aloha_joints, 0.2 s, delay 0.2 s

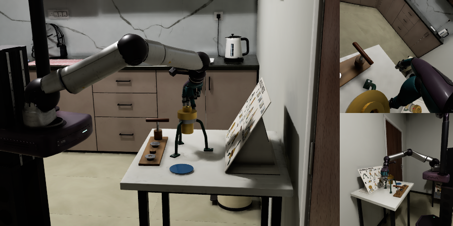R joints -18 65 59 65 -17 58 -70, 391 504 162, -1 1 -100, -60 80 1, 84, tips 7 0 125, 24 99 125, 6 100 125, -10 40 66, -22 39 59. Torso joints 749. Base. Camera 1043 -1085 630, -41 87 -28, 91 42 -3
[-0.308, 1.128, 1.034, 1.140, -0.292, 1.017, -1.224, 0.88, 0.007, 0.000, 0.125, 0.024, 0.099, 0.125, 0.006, 0.100, 0.125, -0.010, 0.040, 0.066, -0.022, 0.039, 0.059, 0.749, 0.000, 0.000, 0.000]

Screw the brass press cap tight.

[-0.212, 1.125, 1.052, 1.170, -0.284, 1.069, -1.311, 1.00, 0.015, -0.013, 0.122, 0.024, 0.100, 0.125, 0.006, 0.100, 0.125, -0.010, 0.041, 0.065, -0.021, 0.039, 0.059, 0.749, 0.000, 0.000, -0.001]
